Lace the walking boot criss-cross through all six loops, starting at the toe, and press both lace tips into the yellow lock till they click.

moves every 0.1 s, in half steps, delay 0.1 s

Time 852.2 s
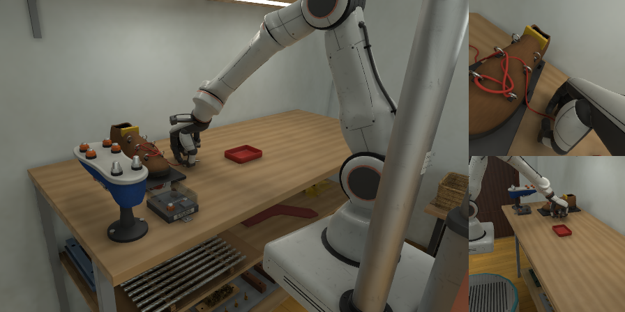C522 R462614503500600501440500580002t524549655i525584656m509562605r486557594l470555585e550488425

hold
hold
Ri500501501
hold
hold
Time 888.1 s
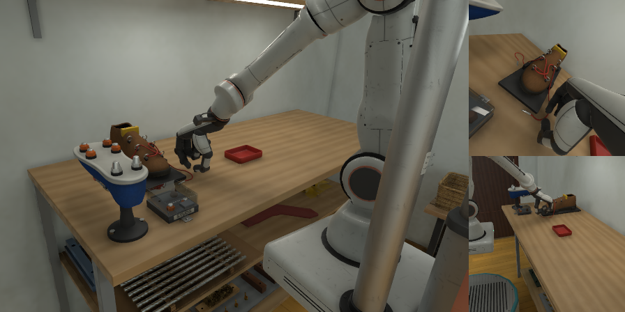C522 R474607477500600500426500567004t524548655i525585657m509562605r486557594l470555585e568481409

R497506503497520497500m500500501
R497508506500522500500m500500501
R495510507501524501500r500500501
R496510504503522500500
R497510503504518502500
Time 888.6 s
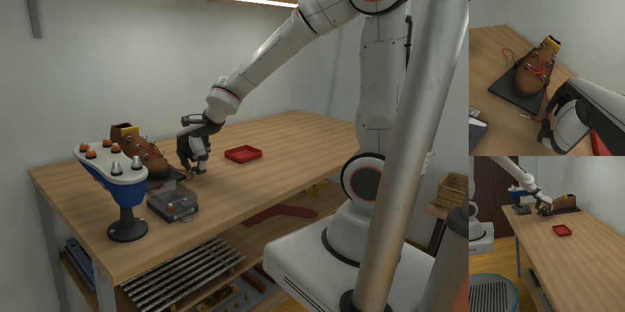C522 R472609478501600498440502580003t524549655i525585657m509562605r486557594l470555584e564481410

R499514501504514502500
R499518501503508500500
R499516499
R500512497
R501510499
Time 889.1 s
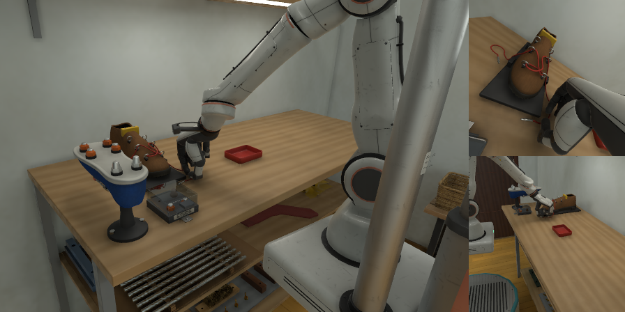C522 R471614478501600500447500585003t524549655i525585657m509562605r486557594l470555584e561482412

R503506500
hold
hold
hold
hold
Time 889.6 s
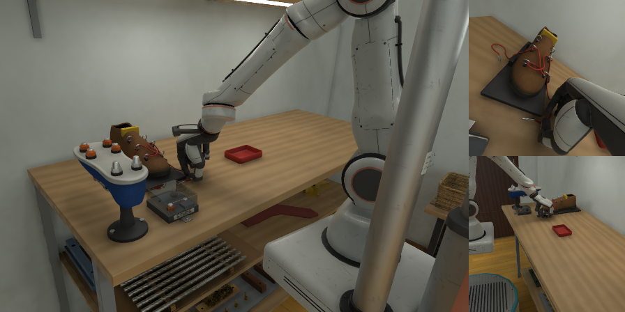C522 R471614478500600500447500585003t524549654i525585657m509562605r486557594l470555584e561482412

hold
hold
hold
Rt501499502
hold
hold
